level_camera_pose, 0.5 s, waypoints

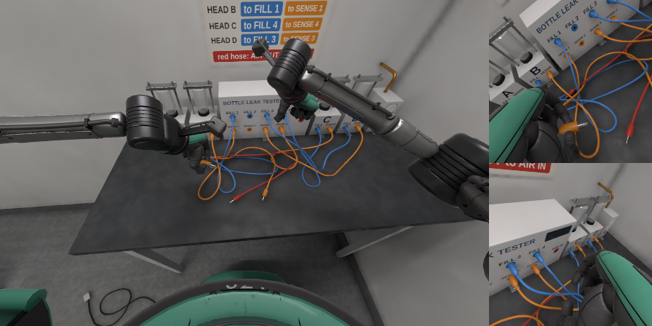R 126 303 420, -14 96 22, 83 -1 56, 14, tips 18 27 106, 17 67 108, 6 44 74, -10 40 66, -22 39 59. L -105 363 280, 12 98 -14, -4 -14 -99, 0, tips 16 -36 105, 19 -57 108, 7 -45 63, -10 -42 56, -22 -42 51. Base. Head 0 47. Camera 1353, 0 78 63, 100 0 0
R531576355486596522583499556014t500500500i500500500m500500500r500500500l500500500 L474591320512598486496486401000t500500500i500500500m500500500r500500500l500500500 B500500500 E500500

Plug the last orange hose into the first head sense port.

R532576355486597522583499556014t500499500l500501500 L461588330529595494553479418000t505479487i505522485l501501501
